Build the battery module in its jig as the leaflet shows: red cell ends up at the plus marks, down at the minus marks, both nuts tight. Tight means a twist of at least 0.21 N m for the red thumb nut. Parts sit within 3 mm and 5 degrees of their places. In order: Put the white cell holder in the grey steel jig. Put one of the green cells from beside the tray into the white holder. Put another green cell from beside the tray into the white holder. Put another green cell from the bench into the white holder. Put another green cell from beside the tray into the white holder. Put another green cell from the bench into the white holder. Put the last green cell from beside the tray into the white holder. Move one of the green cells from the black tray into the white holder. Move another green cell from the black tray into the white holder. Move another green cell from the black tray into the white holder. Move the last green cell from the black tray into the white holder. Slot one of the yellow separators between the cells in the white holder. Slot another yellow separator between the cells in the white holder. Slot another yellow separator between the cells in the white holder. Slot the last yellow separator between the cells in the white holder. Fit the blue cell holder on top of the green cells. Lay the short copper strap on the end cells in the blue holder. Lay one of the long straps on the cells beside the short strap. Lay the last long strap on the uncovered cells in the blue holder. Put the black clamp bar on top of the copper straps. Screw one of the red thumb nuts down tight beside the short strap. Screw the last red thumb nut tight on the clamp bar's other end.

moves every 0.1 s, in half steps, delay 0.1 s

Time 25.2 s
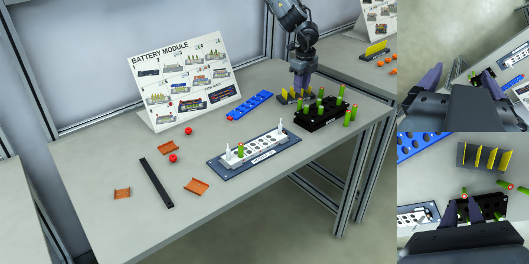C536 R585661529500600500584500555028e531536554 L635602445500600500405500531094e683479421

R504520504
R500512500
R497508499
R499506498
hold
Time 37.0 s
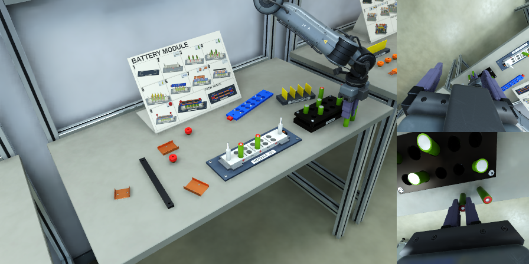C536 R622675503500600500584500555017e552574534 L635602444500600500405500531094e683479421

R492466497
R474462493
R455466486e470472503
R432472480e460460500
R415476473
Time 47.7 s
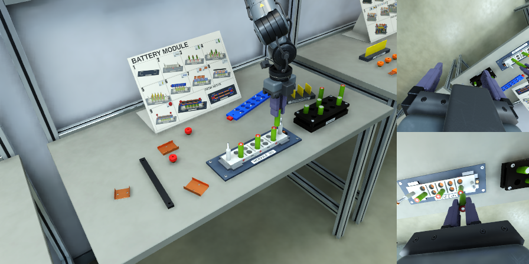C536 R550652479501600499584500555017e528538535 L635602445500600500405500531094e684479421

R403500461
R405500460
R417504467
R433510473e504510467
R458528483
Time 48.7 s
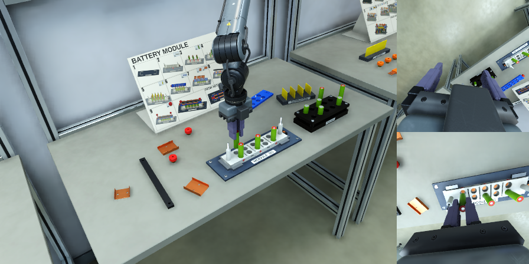C536 R517663466501600499584500555017e531546522 L635602444500600500405500531094e683479421

R500510500
R502506499
hold
hold
hold
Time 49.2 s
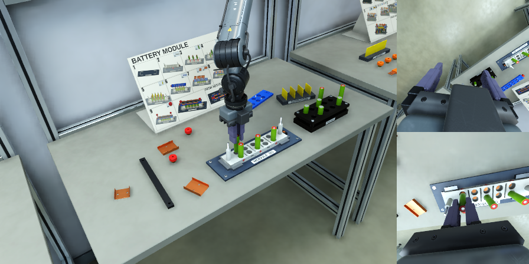C536 R518666466500600499584500555017e532548521 L635602444500600500405500531094e683479421

hold
R498508501502500499500
R498516501
R500518500
R500518500
R500516500
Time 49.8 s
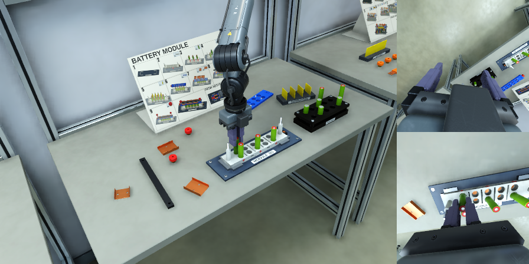C536 R517669466501600500584499555017e533550519 L635602444500600500405500531094e683479421

R500514500
hold
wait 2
R500502500500500500511
hold
hold
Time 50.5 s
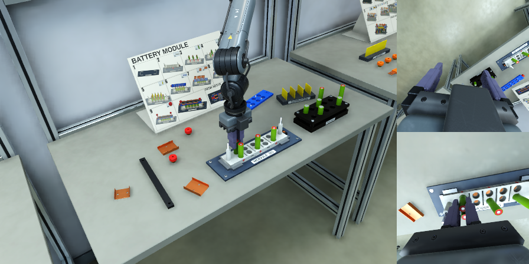C536 R517671466501600500584499555017e534552518 L635602444500600500405500531094e683479421

hold
hold
hold
R500490500
R501472502
R505462506
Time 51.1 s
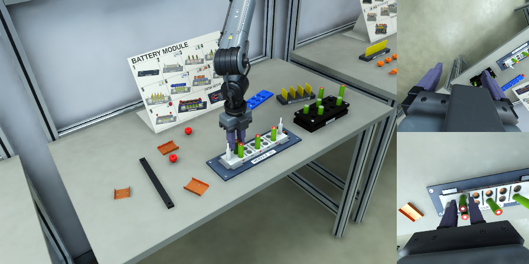C536 R518671466501600500584499555028e534551518 L635602444500600500405500531094e683479421

R516464514
R534474528
R552486546
R568494560
R575496566
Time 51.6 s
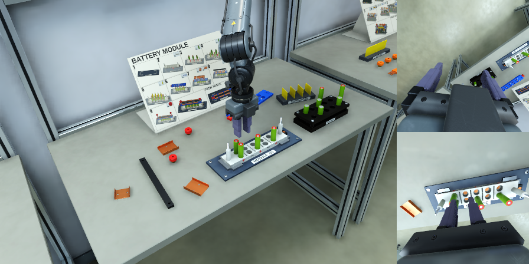C536 R525663472501600500584500555028e530544528 L635602444500600500405500531094e683479421

R577496567
R577496567
R578496568
R577496567
R578496568
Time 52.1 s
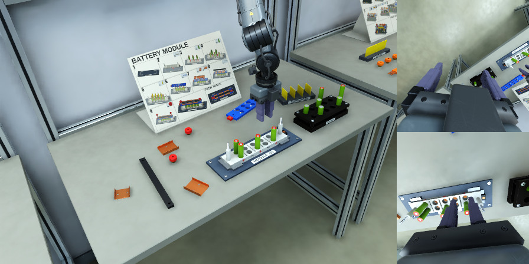C536 R546662491500600500584500555028e528537540 L635602444500600500405500531094e683479421

R578496568
R577496567
R577496567
R578496568
R578496568e504504512
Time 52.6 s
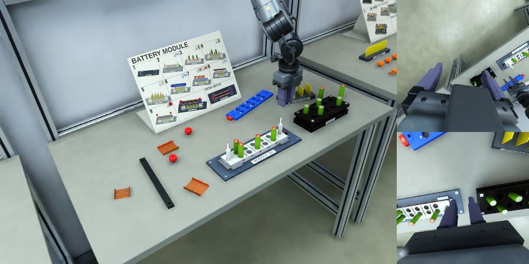C536 R568660510501600500584500555028e529535546 L635602444500600500405500531094e683479421

R577496567
R577494565
R579496570
R578496568
R577496567
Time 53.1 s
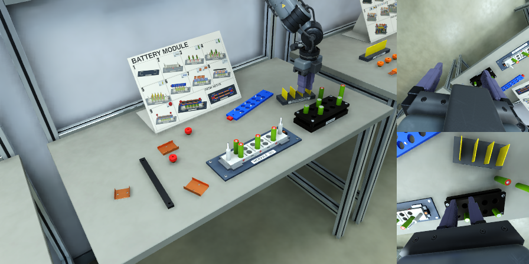C536 R590659529501600500584499555028e531538551 L635602444500600500405500531094e684479421

R575496566
R567500559
R552506546
R534516528
R518526514
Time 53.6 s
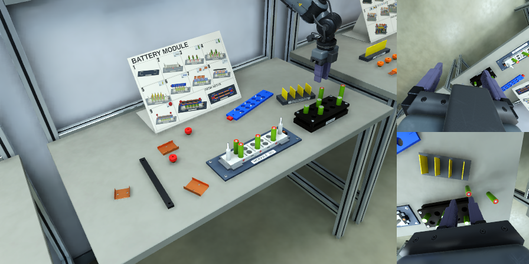C536 R609659546501600500584499555028e539550558 L635602445500600500405500531094e684479421

R507528505
R501520502
R500512500
R500508500
hold
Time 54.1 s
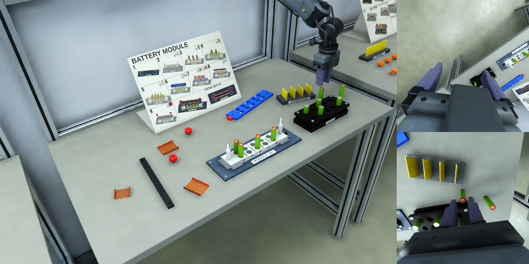C536 R611665548501600500584500555028e542554558 L635602444500600500405500531094e683479421

hold
hold
R499514498
R499530498e506516490
R500534500
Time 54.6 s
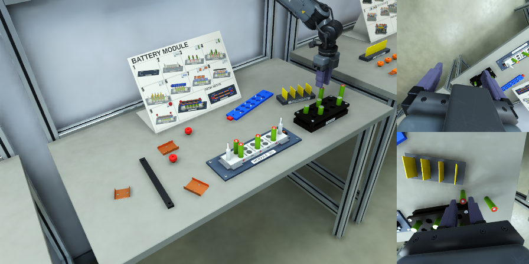C536 R611667548501600500584499555028e543555558 L635602445500600500405500531094e683479421

R500532500
R500524500
R500516500
hold
hold
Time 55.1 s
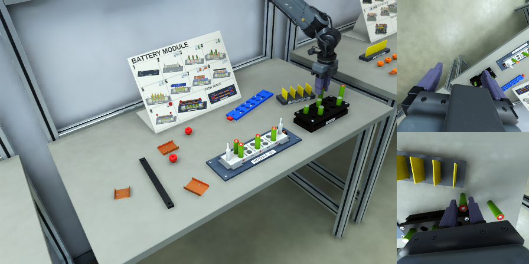C536 R611674548501600500584499555028e545559557 L635602444500600500405500531094e683479421

hold
R500502500500500500472
hold
hold
hold
hold
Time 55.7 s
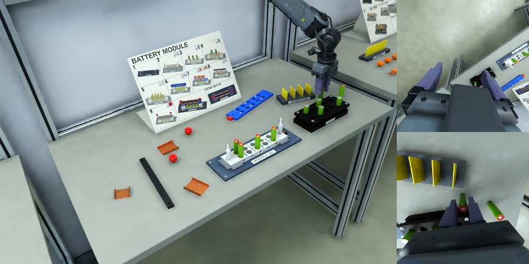C536 R611674548501600500584499555022e545559557 L635602444500600500405500531094e684479421

hold
hold
R499498498
R496482497
R493464495
R480462483
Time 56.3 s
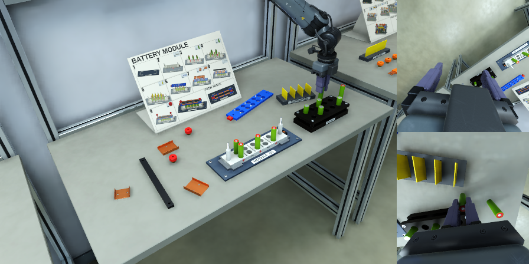C536 R611672547501600500584499555017e544558557 L635602444500600500405500531094e684479421

R466468468
R447472451
R432474440
R426476432
R425476430
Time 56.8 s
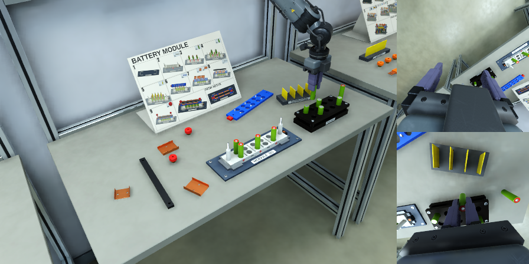C536 R597663535501600500584500555017e536547554 L635602444500600500405500531094e684479421

R424478432
R424482432
R423486431
R423488431
R423490431
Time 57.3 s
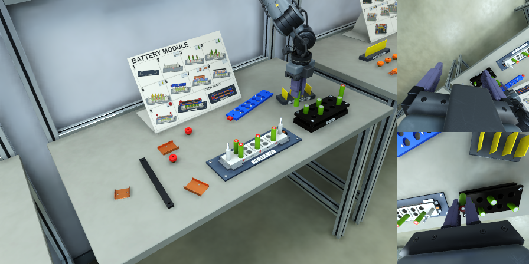C536 R576658515501600500584499555017e529535549 L635602444500600500405500531094e683479421

R423490429
R423490429
R423488431
R425488430
R425490430
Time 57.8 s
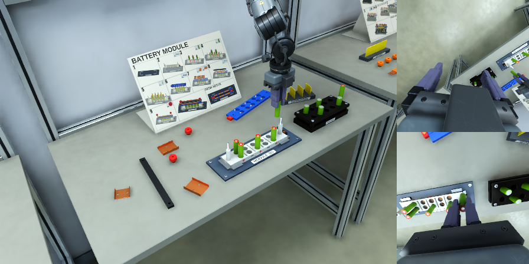C536 R554655496501600500584499555017e527532544 L635602444500600500405500531094e683479421

R423490431e497510468
R427490433
R439496443
R455508458
R471528472
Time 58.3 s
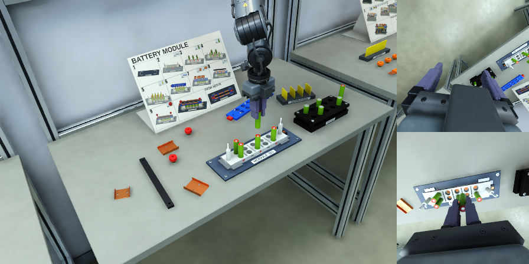C536 R535653478501600500584499555017e527536536 L635602444500600500405500531094e683479421

R487544487
R496546496
R499540498
R498528501
R501516502
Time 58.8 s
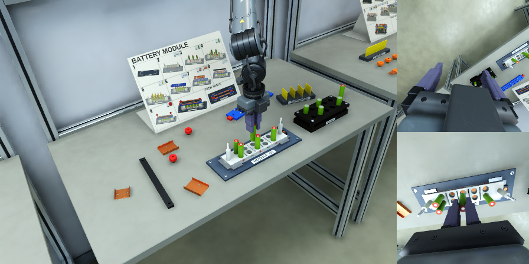C536 R533664475501600500584499555017e530544531 L635602444500600500405500531094e683479421

R500508500
R500506500
hold
hold
hold
hold
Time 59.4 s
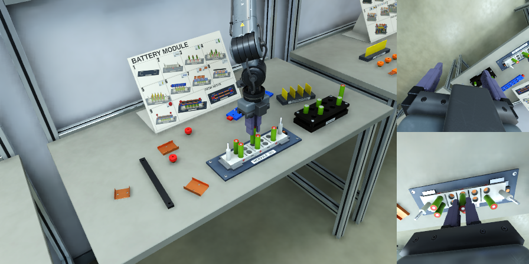C536 R532666475501600500584499555017e530546530 L635602444500600500405500531094e683479421

R500508500
R500516500
R503518501
R501516502
R498516501
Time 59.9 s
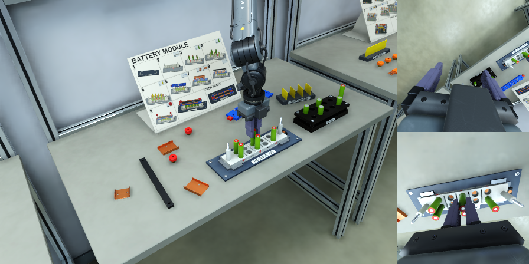C536 R533669475501600500584499555017e531547529 L635602444500600500405500531094e684479421

R500514500
R500508500
hold
hold
R500502500500500500511
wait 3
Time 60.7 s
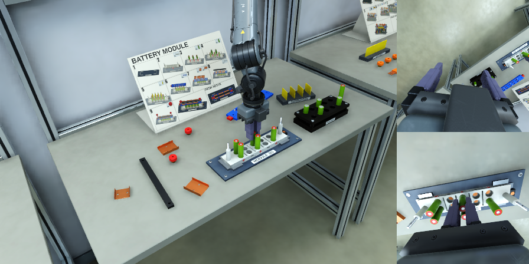C536 R532671476501600500584499555017e532549528 L635602444500600500405500531094e683479421

hold
hold
R500496500
R502482499
R504466503
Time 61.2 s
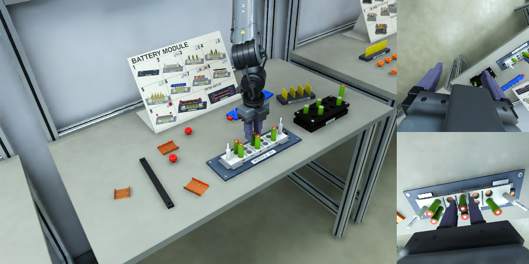C536 R533671476501600500584499555028e532549529 L635602444500600500405500531094e683479421

R512458512
R527462523
R549470536
R566476548
R577482556
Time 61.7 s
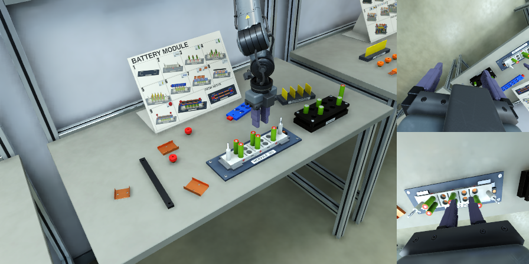C536 R541661482501600500584499555028e529541535 L635602444500600500405500531094e684479421

R580488559
R584494561
R584498561
R581498560
R582498562
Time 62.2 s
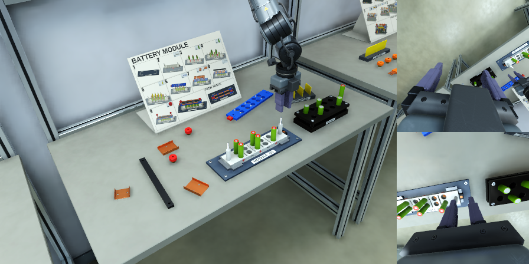C536 R564659499501600500584499555028e528537542 L635602444500600500405500531094e684479421

R584500561
R584500561
R583500560e509518509
R583500560
R583498560
